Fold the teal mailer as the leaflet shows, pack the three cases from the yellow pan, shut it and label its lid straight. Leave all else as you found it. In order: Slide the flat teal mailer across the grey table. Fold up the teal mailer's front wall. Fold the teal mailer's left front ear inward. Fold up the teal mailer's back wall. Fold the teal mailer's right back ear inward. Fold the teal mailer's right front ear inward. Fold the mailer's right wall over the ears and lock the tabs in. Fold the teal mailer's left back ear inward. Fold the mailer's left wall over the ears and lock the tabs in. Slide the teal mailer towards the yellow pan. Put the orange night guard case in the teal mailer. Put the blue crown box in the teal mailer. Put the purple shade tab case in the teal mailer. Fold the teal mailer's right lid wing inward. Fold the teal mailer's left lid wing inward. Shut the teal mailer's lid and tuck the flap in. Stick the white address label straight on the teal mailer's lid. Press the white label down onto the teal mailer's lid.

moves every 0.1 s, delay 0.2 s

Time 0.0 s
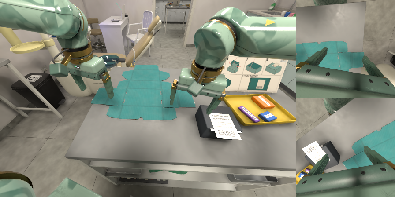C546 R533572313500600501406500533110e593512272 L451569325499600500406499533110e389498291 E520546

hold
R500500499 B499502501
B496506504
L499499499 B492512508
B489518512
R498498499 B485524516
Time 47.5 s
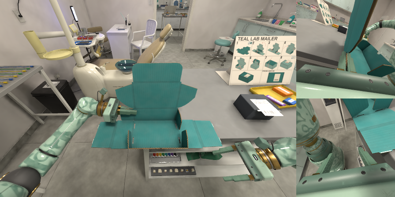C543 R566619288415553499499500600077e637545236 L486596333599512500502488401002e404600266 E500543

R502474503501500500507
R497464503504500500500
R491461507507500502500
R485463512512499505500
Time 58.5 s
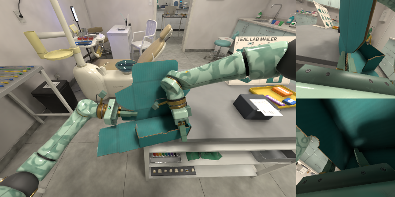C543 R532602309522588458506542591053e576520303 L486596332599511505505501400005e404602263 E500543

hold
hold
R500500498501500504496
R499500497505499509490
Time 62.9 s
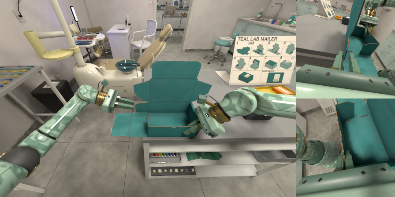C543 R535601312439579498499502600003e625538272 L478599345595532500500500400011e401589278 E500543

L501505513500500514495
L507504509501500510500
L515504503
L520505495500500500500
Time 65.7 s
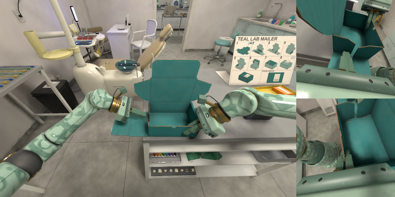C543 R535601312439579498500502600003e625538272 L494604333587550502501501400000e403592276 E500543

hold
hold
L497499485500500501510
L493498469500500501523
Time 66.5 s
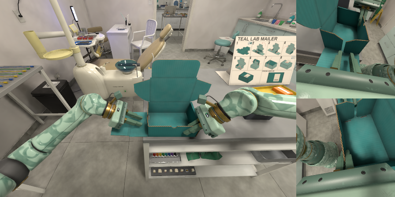C543 R535601312439579498500502600003e625538272 L490603319586551501501501400035e394594265 E500543

L478510461
L468522476499501500504
L461530487
L461532495500500500505
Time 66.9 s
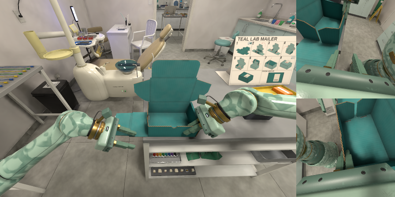C543 R535601312439579498499502600003e625538272 L482606300585553501500501400047e382591249 E500543

L465529498500500500500
L471523501500500500530
L482512510
L490502515500500500524
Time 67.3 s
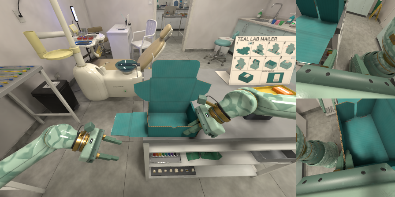C543 R535601312439579498499502600003e625538272 L466619298585553500500501400066e375586239 E500543

L496485509
L500470501501500500503
L505461503505500499500
L510460509509501497500e501499509
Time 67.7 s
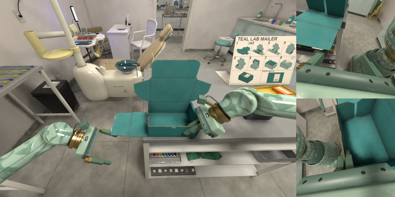C543 R535601312439579498499502600003e625538272 L462616302585553501500501400107e374584241 E500543

L516465518513501495500e509509513
L522471523517502493500
L527476523520503491500
L532481520522503489500
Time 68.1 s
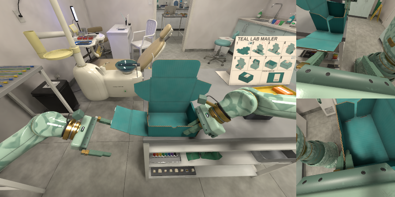C543 R535600312438579499500502600003e625538271 L467601307587548508500516401107e377586247 E500543

L536486513522504488500
L539490506520505489500
L541491503516505490500
L540491501511505492500
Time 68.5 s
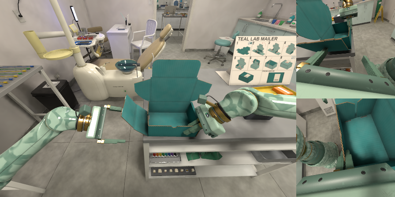C543 R535601312439579499500502600003e625538272 L481593314594530515499547412108e388596251 E500543

L536491501506504494500
L531493501502502497492
L527497502
L525502503498500500486
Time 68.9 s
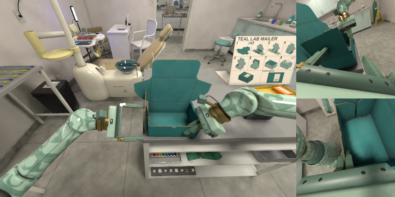C543 R535601312439579498500502600003e625538272 L497589315598518513500559419107e399602258 E500543

L524505505495500500500
L522506507493500500488
L520509506491500501500e520504509
L519511504490499503500
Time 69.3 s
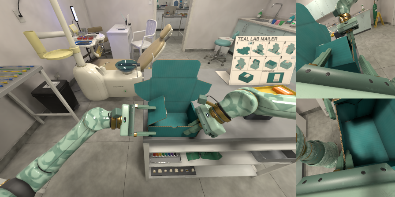C543 R535601312439579499500502600003e625538272 L508590317598517512500555417075e407604263 E500543

L516514503490496507500
L511515503490494512500
L505513504491494514500
L500511504491494515500
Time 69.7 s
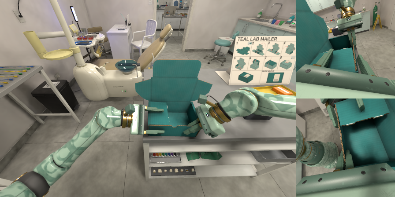C543 R535601312439579499501502600003e625538271 L515595319596526511499543410074e412603267 E500543

L498510504491493516500
L496509503491494516496
L495508503491495516500
L495508503491495517495
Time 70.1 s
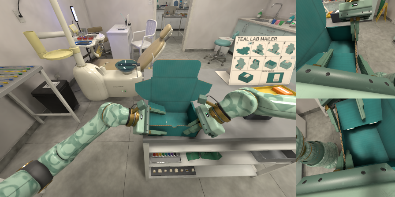C543 R535601312438579499501502600003e625538272 L516599319587547514499529404074e412598275 E500543

L495509503491496516500
L494509502490497516496
L493509502491497517500
L492509502493498518496e510480520
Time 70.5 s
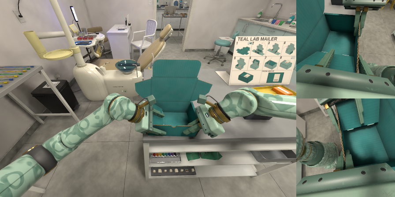C543 R534601313438579500501501600003e625538272 L515602319573567509499515401066e415591285 E500543

L491507500493498518500
L490505498492499518497
L491502494491500518500
L491499492491500517496
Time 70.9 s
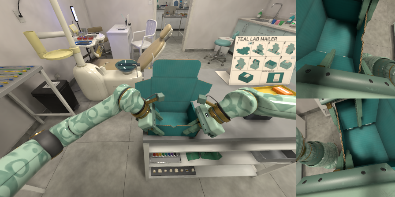C543 R534601312438579500501501600003e625538272 L513605319554584501500502400061e420581293 E500543

R500501498499499500500 L492499491491501517500
L492499491491502518500
L491500491492502517500
L490501491492502517496
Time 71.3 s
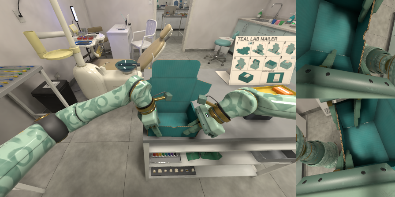C543 R534601312439579498500502600003e625538272 L510606316531594489499489401056e427571300 E500543

L491502493493503515500
L491502495494503514497
L487501496494503515500
L482500496494502515500
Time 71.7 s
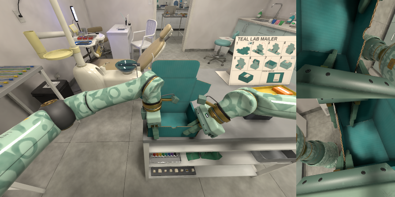C543 R534601312439579498499502600003e625538272 L507606312508597478499478402049e434562304 E500543

L482499498495502514500
L485500498496502512500
L491500499498500508500
hold
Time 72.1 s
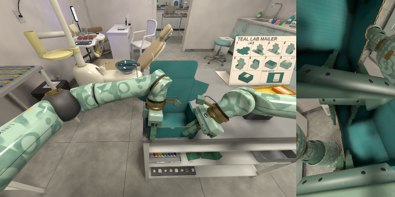C543 R533601311439579497498502600003e625538272 L501606311488595471499471404049e439554306 E500543

L495501500
hold
hold
L493501498498499502497
L492500497496499502500
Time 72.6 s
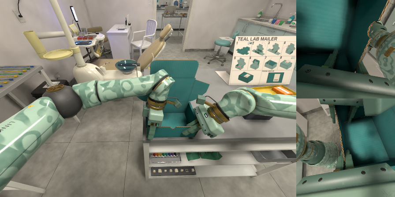C543 R533601311438578497498502600003e625538272 L501606311485594470499470405049e439554306 E500543

hold
hold
hold
hold
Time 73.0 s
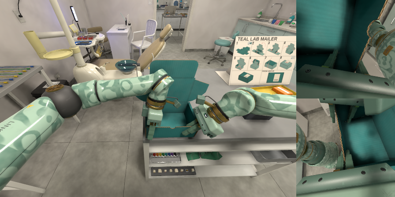C543 R533601311438578497497502600003e624538273 L500605310485594468498468405049e439554306 E500543

hold
L494501499495498501500
L494500498491498499500e498507499
L495499498488497499500
L495499498488497499500
L496501499489497499500
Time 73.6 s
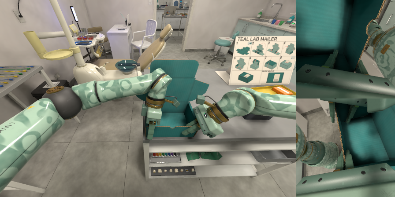C543 R533601312438579497498502600003e624538273 L500605310488591460498459409047e439555306 E500543

L496504499491497500500
L495508500494497501500
L495512500495498501503
L495516500
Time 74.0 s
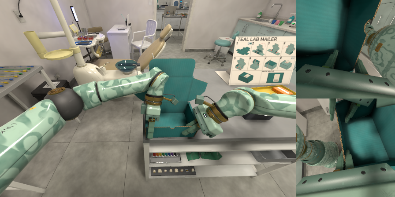C543 R533601312439579497498502600003e624538274 L500604310491588453498452412047e439556306 E500543

L495519500
L495518500
R501501502500500500500 L501501502500500500500
hold
